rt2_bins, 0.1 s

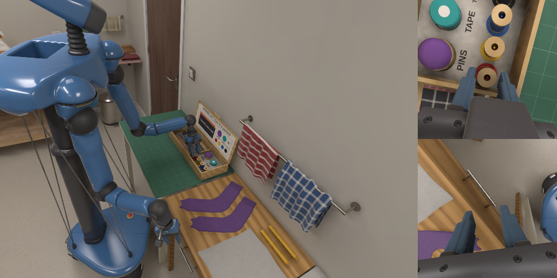R 439 -410 92, 26 0 -97, -97 1 -26, 40. L 537 215 62, 21 -35 -91, -86 -51 0, 36. Base. Camera 468 -1004 1108, 9 79 -60, 99 -4 10

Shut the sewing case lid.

0 128 128 128 128 128 128 146 127 130 137 128 128 132 157 128 128 128
